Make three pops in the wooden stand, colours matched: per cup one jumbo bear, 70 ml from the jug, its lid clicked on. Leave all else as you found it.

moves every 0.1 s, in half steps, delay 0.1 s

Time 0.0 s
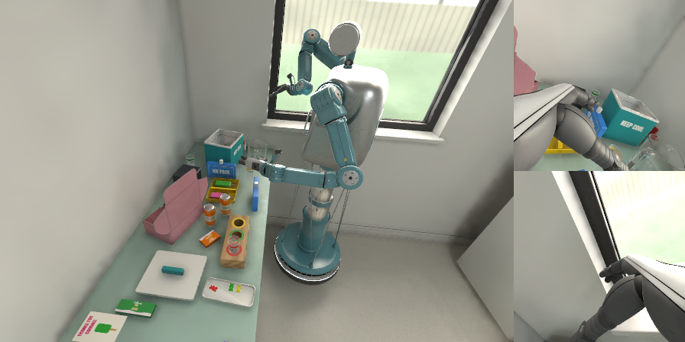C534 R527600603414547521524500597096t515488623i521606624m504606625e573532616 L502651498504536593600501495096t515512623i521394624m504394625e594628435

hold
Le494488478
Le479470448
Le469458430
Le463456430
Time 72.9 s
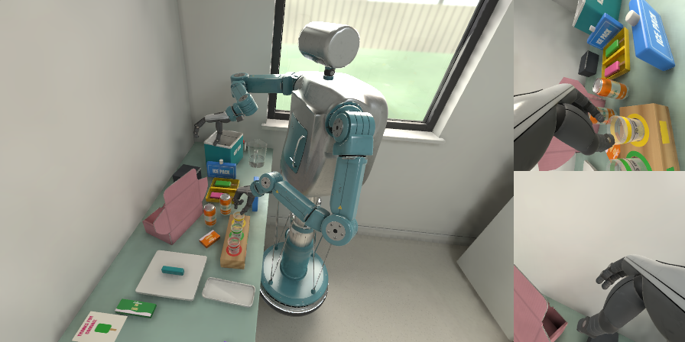C534 R451612472464590475407467517066t515506624i521588625m504587626e482576553 L488670431469591474565500424014t515473624i516432625m506457574e568633374

L500428500
L500442500
L500464500
L500484500
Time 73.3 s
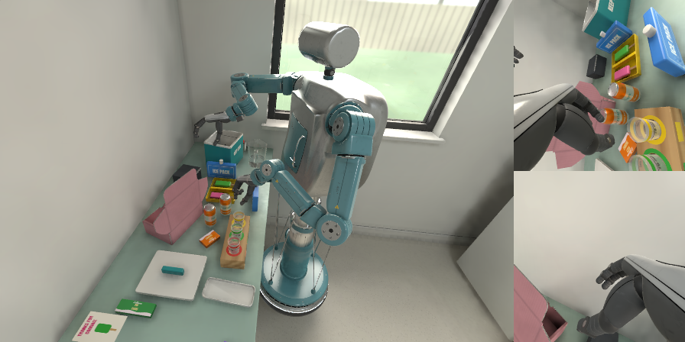C534 R451612472464590475407467517066t515506624i521588625m504587626e482576553 L488658431469591474564500424014t515473624i516432625m506457574e563632373

hold
hold
hold
B499506502
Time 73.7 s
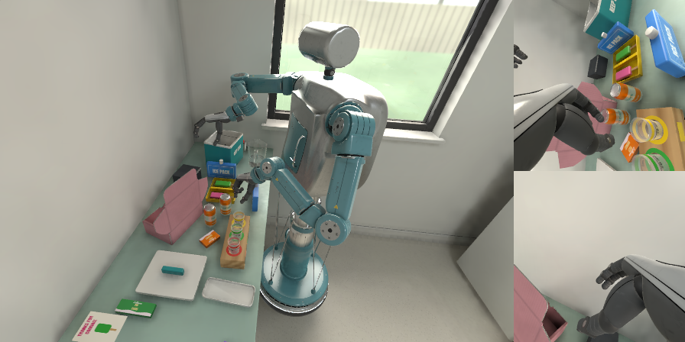C534 R451612472464590475407467517066t515506624i521588625m504587626e482576553 L488657431469591474565500424014t515473624i516432625m506457574e563632373

B496517504
B493530507
B491541511
B489549513
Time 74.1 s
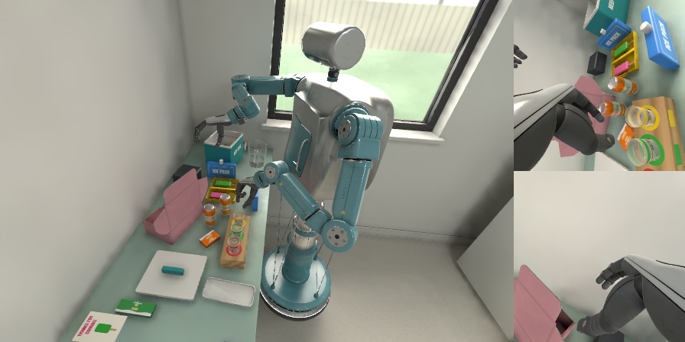C534 R455612459464590474407467515066t515506624i521588625m504587626e485576540 L494657419470591473566500425014t515473624i516432625m506457574e570632362

B487556515
B486560516
B486562517
B486561516
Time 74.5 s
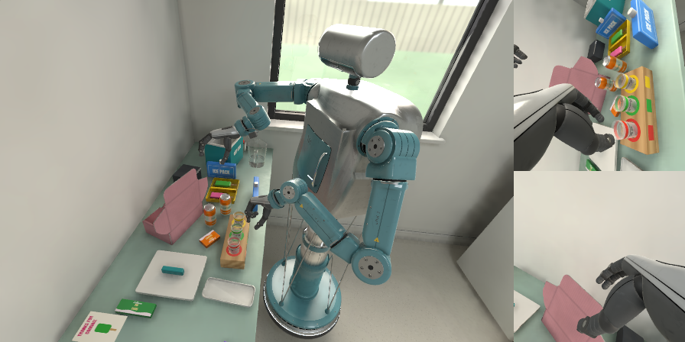C534 R465612433465590473406467511066t515506624i521588625m504587626e490576519 L505657394471591472569500428014t515473624i516432625m506457574e581632344

B487558515
B488552514
B490545512
B492535509
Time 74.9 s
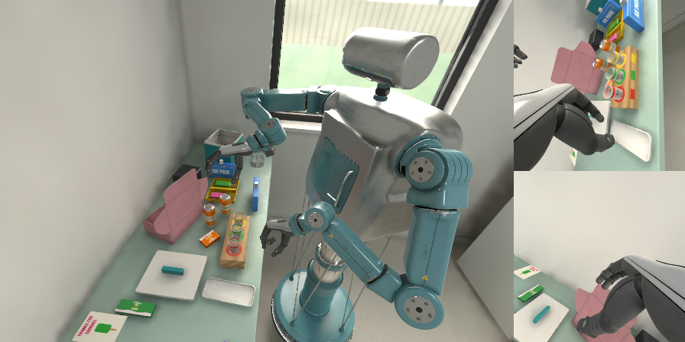C534 R477612402467590472406467506066t515506624i521588625m504587626e499576486 L519657365472591471573500431014t515473624i516432625m506457574e600632317

B495524506
B498512504
hold
hold
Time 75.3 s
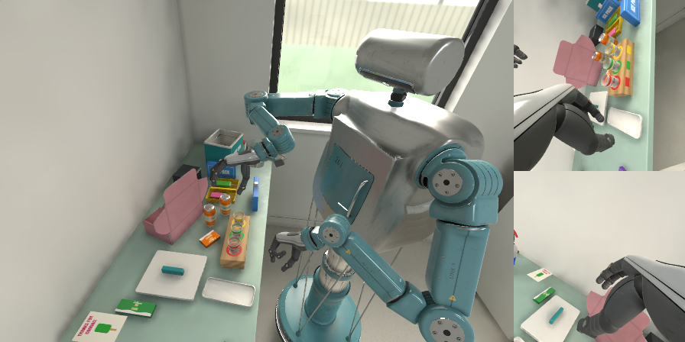C534 R481612394467590471406467505066t515506624i521588625m504587626e502576478 L523657358472591471574501432014t515473624i516432625m506457574e605632310

hold
hold
hold
hold
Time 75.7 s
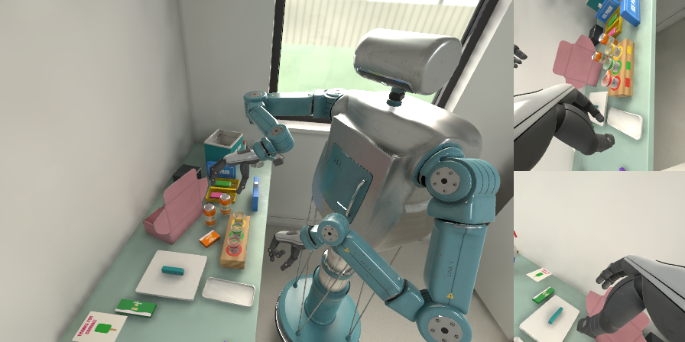C534 R480612395467590471406467505066t515506624i521588625m504587626e501576478 L523657359472591470574500432014t515473624i516432625m506457574e604632311

hold
hold
R502502496498500498500
R506504492492500494500
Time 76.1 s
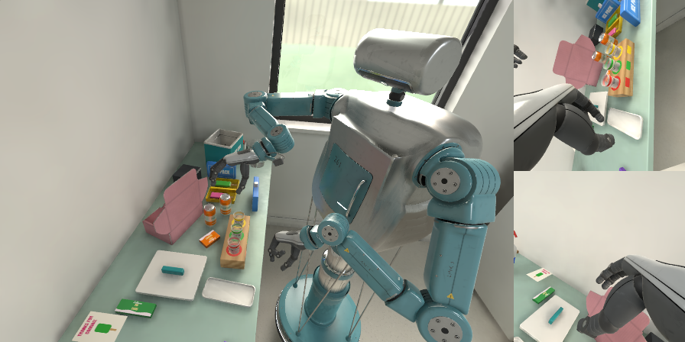C534 R481613394468590471406468505066t515506624i521588625m504587626e501577478 L523657359472591470574500432014t515473624i516432625m506457574e604632311

R514510484486500488500
R522514476478502480500
R528516466470502472500
R534516460462504464500
